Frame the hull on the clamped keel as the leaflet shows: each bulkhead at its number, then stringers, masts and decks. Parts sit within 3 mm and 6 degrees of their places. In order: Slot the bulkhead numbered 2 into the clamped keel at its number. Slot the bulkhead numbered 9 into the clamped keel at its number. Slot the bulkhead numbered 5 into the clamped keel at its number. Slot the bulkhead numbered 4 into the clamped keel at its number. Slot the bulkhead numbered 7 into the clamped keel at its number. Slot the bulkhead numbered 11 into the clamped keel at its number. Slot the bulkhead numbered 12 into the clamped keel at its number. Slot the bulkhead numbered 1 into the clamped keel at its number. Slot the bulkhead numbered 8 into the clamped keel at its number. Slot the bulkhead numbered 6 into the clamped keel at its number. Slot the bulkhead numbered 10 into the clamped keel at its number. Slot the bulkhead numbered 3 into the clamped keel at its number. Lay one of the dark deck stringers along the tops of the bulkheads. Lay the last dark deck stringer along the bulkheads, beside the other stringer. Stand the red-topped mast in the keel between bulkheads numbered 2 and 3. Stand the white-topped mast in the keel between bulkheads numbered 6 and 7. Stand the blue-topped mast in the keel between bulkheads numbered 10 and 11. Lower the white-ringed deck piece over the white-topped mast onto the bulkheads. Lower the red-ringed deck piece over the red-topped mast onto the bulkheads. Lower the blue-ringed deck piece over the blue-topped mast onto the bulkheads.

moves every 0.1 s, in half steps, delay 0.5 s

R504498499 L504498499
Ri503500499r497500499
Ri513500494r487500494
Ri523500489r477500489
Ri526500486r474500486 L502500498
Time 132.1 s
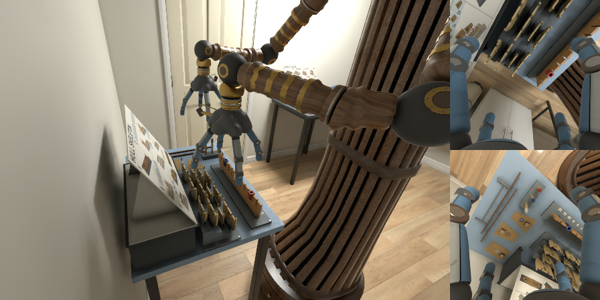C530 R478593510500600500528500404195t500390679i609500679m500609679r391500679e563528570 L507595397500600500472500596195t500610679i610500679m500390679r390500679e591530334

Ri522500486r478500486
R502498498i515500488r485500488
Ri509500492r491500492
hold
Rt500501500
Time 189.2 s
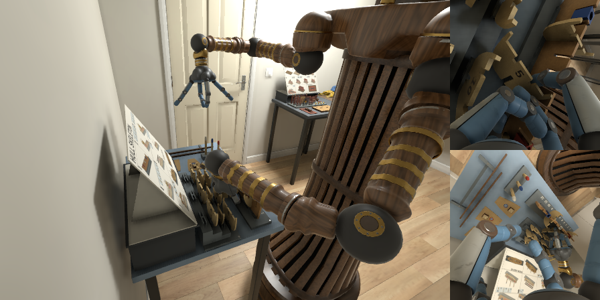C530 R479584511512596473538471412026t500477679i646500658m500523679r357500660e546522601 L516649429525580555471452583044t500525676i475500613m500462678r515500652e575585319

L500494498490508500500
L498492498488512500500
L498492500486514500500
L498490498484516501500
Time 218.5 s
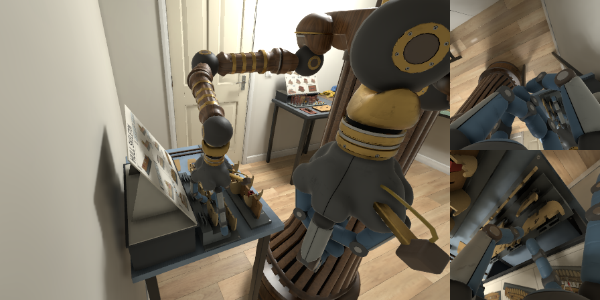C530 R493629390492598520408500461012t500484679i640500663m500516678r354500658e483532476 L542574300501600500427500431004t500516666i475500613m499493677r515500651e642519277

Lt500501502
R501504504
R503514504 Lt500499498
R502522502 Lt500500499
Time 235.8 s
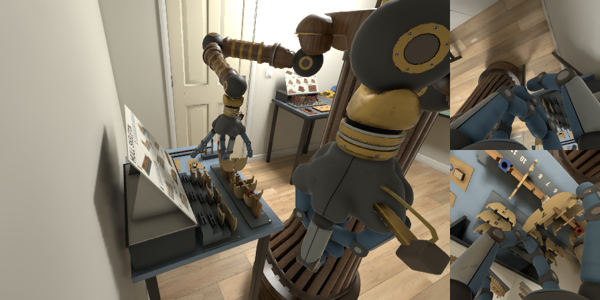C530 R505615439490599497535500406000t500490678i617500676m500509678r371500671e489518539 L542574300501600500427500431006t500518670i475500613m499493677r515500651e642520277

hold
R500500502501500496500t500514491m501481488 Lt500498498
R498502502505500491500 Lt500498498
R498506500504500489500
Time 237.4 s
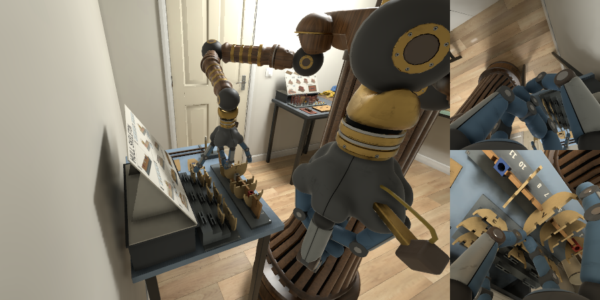C530 R506627439500600500540500409000t500490677i617500676m500509678r371500671e487525537 L542574300501600500427500431004t500516665i475500613m499493677r515500651e642520277

R500510502498500498500 Lt500501502
R500510502 Lt500501502
R501510504498500500500 Lt500501502
R503510504
R503512504 Lt500499498
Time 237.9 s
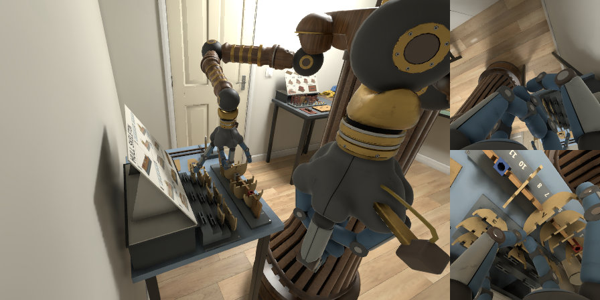C530 R506628439500600500540500409000t500490677i617500676m500509678r371500671e487526537 L542574300501600500427500431005t500517667i475500613m499493677r515500651e642519277

R502512502 Lt500500499
R500510502 Lt500501499
R500508502 Lt500500498
R502510502
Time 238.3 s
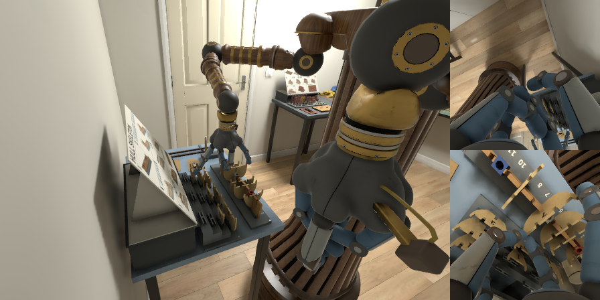C530 R506630439500600499540499409000t500490677i617500676m500509678r371500671e488528538 L542574300501600500427500431006t500518670i475500613m499493677r515500651e642519277

R502510502 Lt500498498
R500510502 Lt500498498
R501510504
R503510504
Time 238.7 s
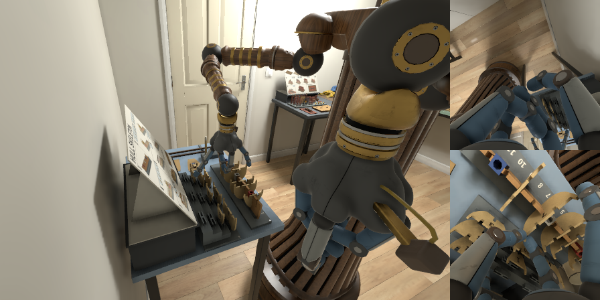C530 R506633439500600499540499409000t500490677i617500676m500509678r371500671e488530538 L542574300501600500427500431006t500518668i475500613m499493677r515500651e642519277

R502510502
hold
hold
Rt500513492m501481488
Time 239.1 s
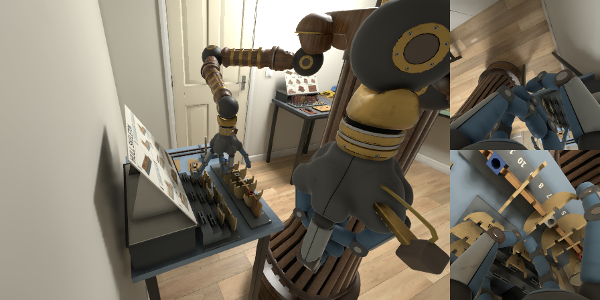C530 R506635439500600499540499409000t500490677i617500676m500509678r371500671e488532538 L542574300501600500427500431004t500516665i475500613m499493677r515500651e642519277

Rt500506497i499500501m500491495 Lt500501501
R500500502t500499500i501500500m500500501
Ri499500500m500501500
Rt500499499i499500500m500502499 Lt500500501
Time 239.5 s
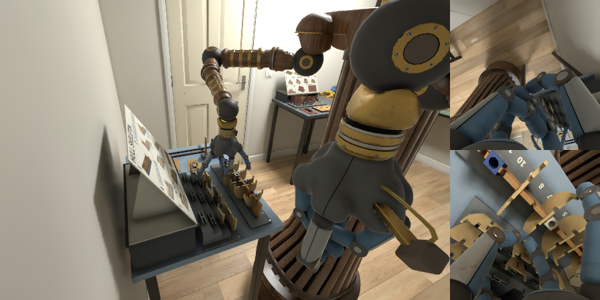C530 R506637439500600499540499409000t500490677i617500676m500509678r371500671e487533537 L542574300501600500427500431003t500516665i475500613m499493677r515500651e642519277

Rt500498500m500502499 Lt500500501
Rt500497499m500503499 Lt500501502
Rt500498500
Rt500499500 Lt500501502
Rt500501500 Lt500501502
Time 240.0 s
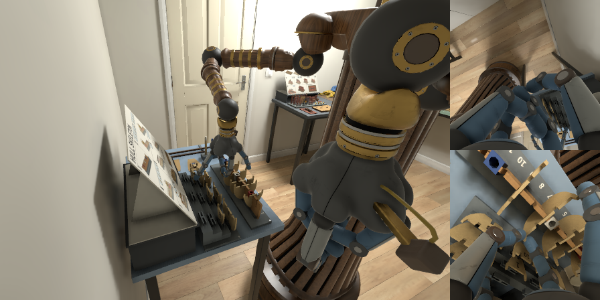C530 R506637439500600499540499409003t500488678i618500676m500511679r371500671e487533537 L542574300501600500427500431004t500516666i475500613m499493677r515500651e642519277

Lt500501502
R501486504
R501464504e500476500 Lt500500498
R494462503500508500500i505500498m500501500r497500498e500474500 Lt500501499
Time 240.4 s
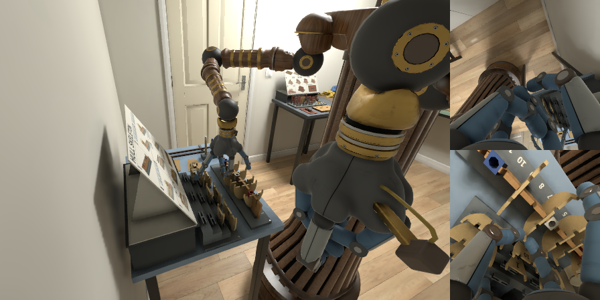C530 R506637439500600499540499409008t500486677i618500676m500513678r371500671e487533537 L542574300501600500427500431005t500517668i475500613m499493677r515500651e642519277

R485476505500522500500t500498501i514500492m500501501r492500494e500486502 Lt500500499
R473488507500532502500i517500490m500502501r489500492 Lt500499498
R471496507502536502500t500498501i516500490r492500494
R469496507502538502500i512500492r494500495
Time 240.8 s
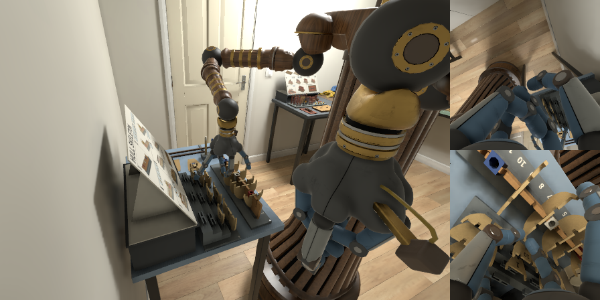C530 R506635439500600499540499409007t500487677i617500676m500514678r371500671e488530538 L542574300501600500427500431006t500518670i475500613m499493677r515500651e642520277

R469498507501538504500t500499501i510500493r495500496 Lt500498498
R471496507501538504500i508500493r495500496
R471496507501538504500i506500495
R469496507501536504500r495500496e500500502 Lt500500499
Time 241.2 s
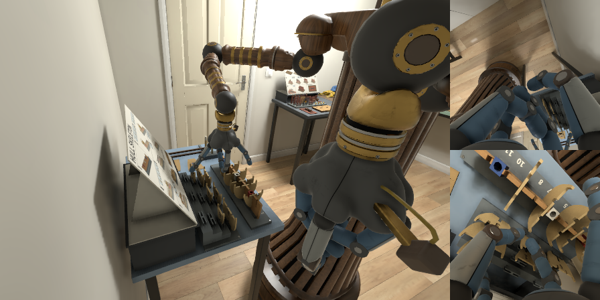C530 R502630440499600499523499403010t500485678i631500668m500515679r365500667e488528539 L542574300501600500427500431006t500518668i475500613m499493677r515500651e642520277

R469496507500536502500r495500496e500498500
R469496507502538502500
R471498507503538504500
R471496507501536504500 Lt500500501
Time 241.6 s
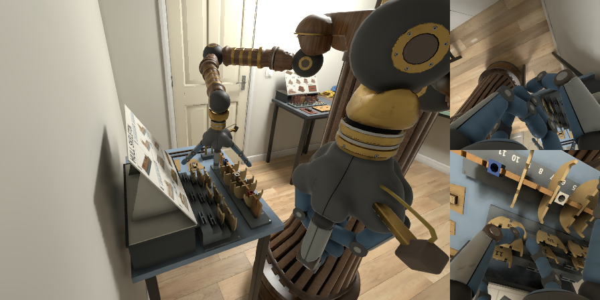C530 R495629441497600501494501400012t500484679i643500660m500516679r359500662e489530541 L542574300501600500427500431004t500516666i475500613m499493677r515500651e642520277

R471496507501536504500
R469496507501538504500
R471496507500538502500e499504492 Lt500501501
R471496507502536502500e497500492 Lt500501502
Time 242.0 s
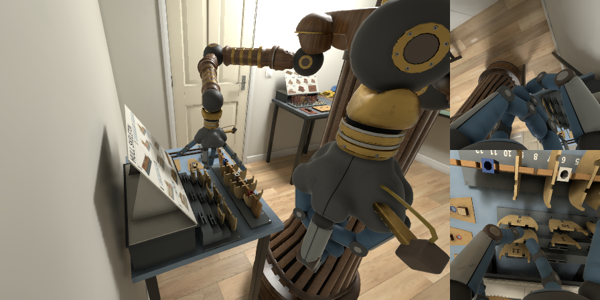C530 R487629443496600503466502406012t500484679i646500657m500516679r355500658e489530541 L542574300501600500427500431004t500516665i475500613m499493677r515500651e642520277

R469496507503536504500e497502492
R469498507501538504500e497506492 Lt500501502
R469494507501538504500
R471496507503536504500 Lt500501502
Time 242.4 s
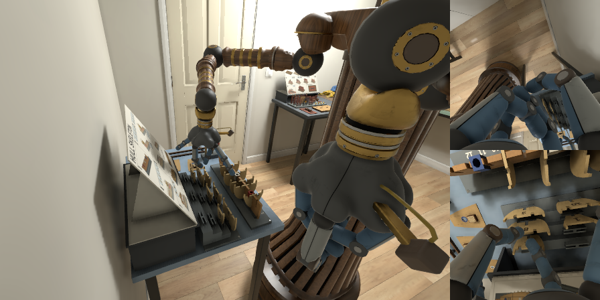C530 R481628444495600505440501420012t500484679i646500657m500516679r354500658e489531541 L542574300501600500427500431004t500516666i475500613m499493677r515500651e642519277

R473494507501534504500 Lt500500501
R481508505500526502500 Lt500499498
R490520504 Lt500500498
R498520502500502500500
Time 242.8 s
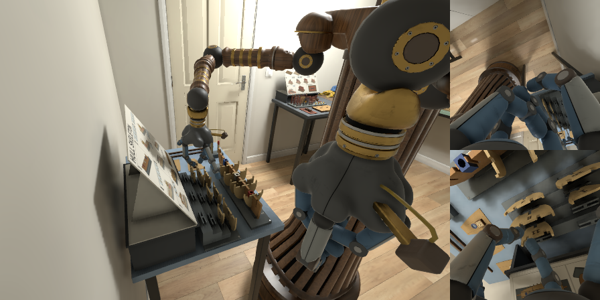C530 R473628445495600508420501440012t500484679i646500657m500516679r354500658e489532540 L542574300501600500427500431005t500517668i475500613m499493677r515500651e642520277

R500510502 Lt500499498
hold
Lt500498498
hold
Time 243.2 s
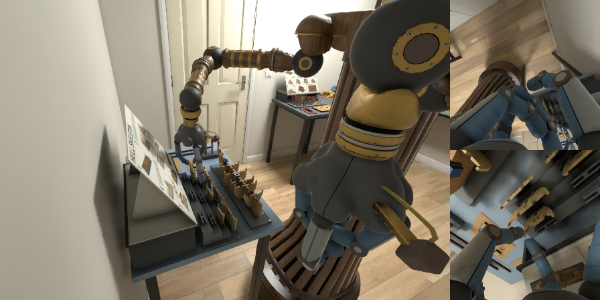C530 R468628446496599510408500460012t500484679i646500657m500516679r354500658e488534539 L542574300501600500427500431005t500517668i475500613m499493677r515500651e642520277

R503506504
R505516503500502500500
R504522501
R502520502
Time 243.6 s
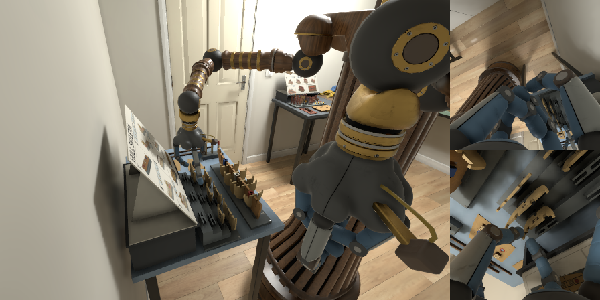C530 R468631446496599510408500460012t500484679i646500657m500516679r354500658e488535539 L542574300501600500427500431004t500516665i475500613m499493677r515500651e642520277

R502514502 Lt500501500
hold
Lt500501501
hold
Rt500501500 Lt500500501
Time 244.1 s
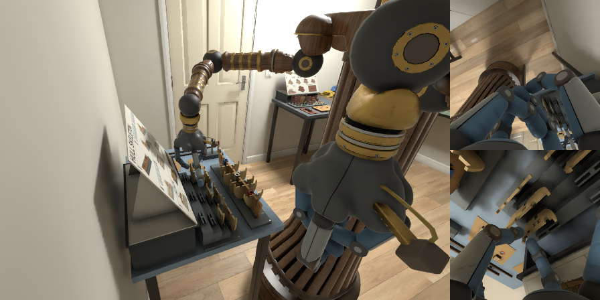C530 R468634446496599510408500461012t500484679i646500657m500516679r354500658e488538539 L542574300501600500427500431003t500515665i475500613m499493677r515500651e642520277

Rt500505500m500495500 Lt500500501
Rt500505500
Rt500506500m500495500 Lt500501502
Rt500506500m500494500
Rt500501499m500498499 Lt500501502
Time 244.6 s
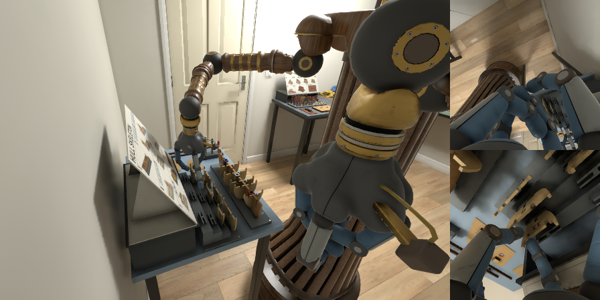C530 R468636446496599510408500461012t500484679i646500657m500516679r354500658e488538539 L542574300501600500427500431004t500516666i475500613m499493677r515500651e642520277

Rt500506495i497500503m500489493r503500503 Lt500501502
Rt500511492i493500506m500481487r507500506
Rt500515490i493500506m500478485r507500506 Lt500499498
R500486502i492500506r508500506 Lt500500499
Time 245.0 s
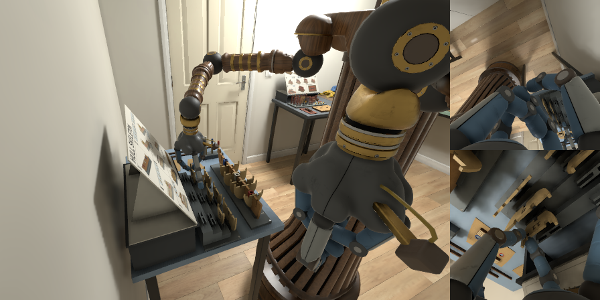C530 R468636446496599510408500461002t500490680i646500657m500512680r354500658e488538539 L542574300501600500427500431005t500517668i475500613m499493677r515500651e642520277

R503466504500498502500i492500506r508500506 Lt500500499
R505450507500488502500i492500506r508500506e499464504 Lt500500498
R510444510500476500500t500514492i492500505r508500505
R517452515500468498500i492500505r508500505 Lt500499498
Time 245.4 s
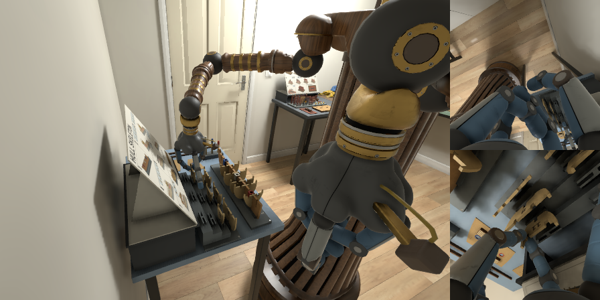C530 R468636446496599510408500461000t500491678i641500662m500510678r359500662e488538539 L542574300501600500427500431006t500518669i475500613m499493677r515500651e642520277

R524464520500464500500i492500505r508500505 Lt500499498
R528480524500464500500i492500505r508500505
R531488527500464498500i492500504e511484527 Lt500499499
R534494531500464498500e515484528
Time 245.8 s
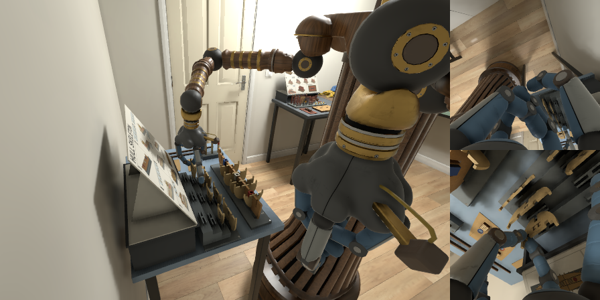C530 R469627447494599509412499452000t500491678i632500669m500510678r368500669e489532541 L542574300501600500427501431005t500517667i475500613m499493677r515500651e642521277

R536496532500464500500e516488532
R538498530500464500500i496500501e518494531
R533496529500464500500e515488530
R533502529500464498500e517494530 Lt500501501
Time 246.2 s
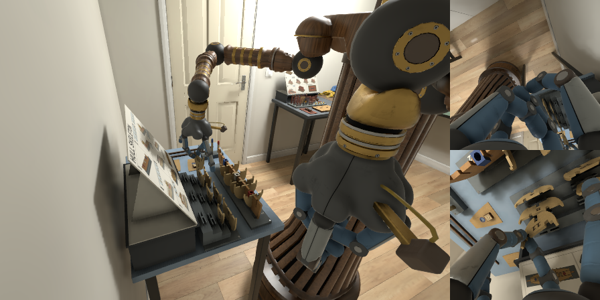C530 R475621451492599507429500430000t500491678i622500675m500510678r378500675e492527548 L542574300501600500427501431004t500516665i475500613m499493677r515500651e642520277

R529498526500464500500
R529502526500464500500 Lt500501501
R526496522500464498500 Lt500500501
R524498522502466498500 Lt500500502
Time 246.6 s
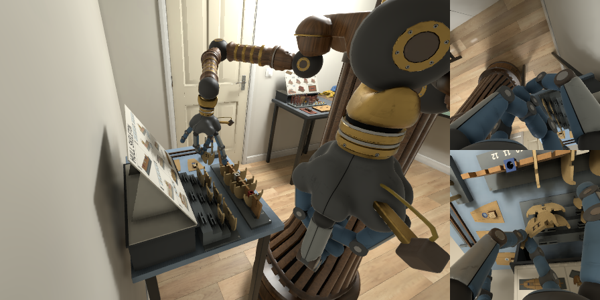C530 R483621458490599505451499413000t500491678i616500676m500510678r379500675e496524555 L542574300501600500427501431003t500516665i475500613m499493677r515500651e642521277

R524500520500466500500e514488520 Lt500501502
R523500518500464500500e514486522 Lt500501502
R521498519500464500500e513484516 Lt500501502
R521498519500464498500 Lt500501502
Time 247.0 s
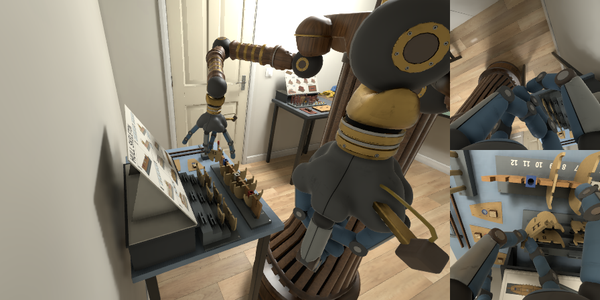C530 R489621463490599502478499403000t500491678i615500677m500510678r379500675e500522562 L542574300501600500427500431004t500517666i475500613m499493677r515500651e642521277

R519498519500464500500 Lt500501502
R519500519500466500500 Lt500501501
R519500517500466500500 Lt500500498
R516506513500472500500 Lt500501499
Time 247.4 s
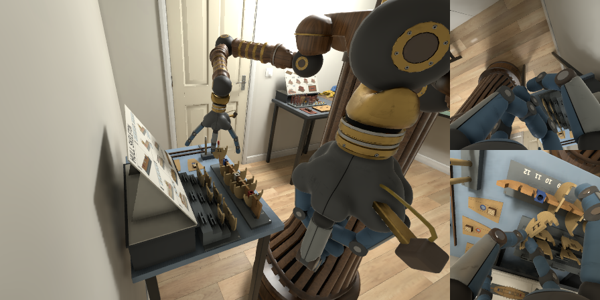C530 R493621466489599499505500400000t500491678i615500677m500510678r379500675e504519567 L542574300501600500427501431005t500517669i475500613m499493677r515500651e642520277

R512514510500484500500 Lt500500499
R507514505500492498500 Lt500499498
hold
hold
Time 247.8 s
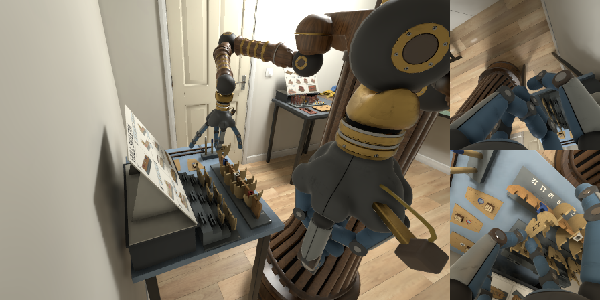C530 R497621470490599496532500405000t500491678i615500677m500510678r379500675e507516571 L542574300501600500427500431006t500519670i475500613m499493677r515500651e642520277

Lt500498498
Lt500498498
R502502502502500502500 Lt500499498
R500508502504498501500
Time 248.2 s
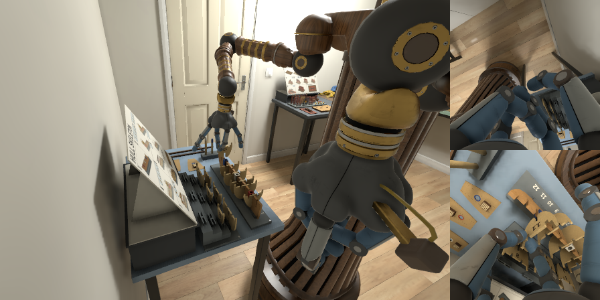C530 R499623471491600495540499408000t500491678i615500677m500510678r379500675e508517572 L542574300501600500427500431006t500518668i475500613m499493677r515500651e642520277

R500516502
R502520502502498500500
R502522502
R502524502 Lt500500501
R502518502
